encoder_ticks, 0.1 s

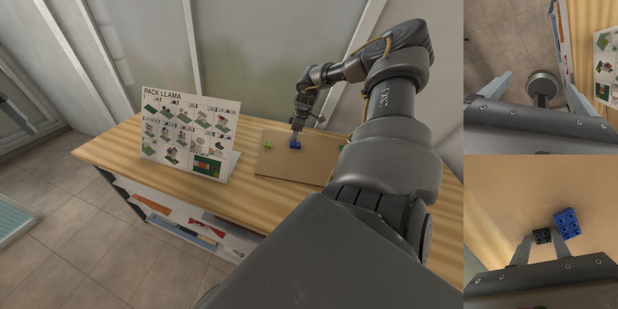R joints -32 120 -4 84 -52 29 78, 401 -683 25, 0 0 -100, -41 91 0, 42. L joints 135 -4 -146 51 -82 69 126, 609 169 302, 0 0 -100, 0 -100 0, 110. Torso joints 607. Base. Head -39 43. Camera 115 -53 489, 57 -46 -68, -63 -78 0
1680,3411,1997,3004,1457,2374,2933,42,3581,1997,383,2630,1113,2838,3482,110,607,0,0,2048,1603,2537

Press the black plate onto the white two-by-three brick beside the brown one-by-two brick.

1680,3409,1997,3004,1458,2373,2932,42,3581,1996,382,2630,1114,2839,3482,110,607,0,0,2048,1605,2537
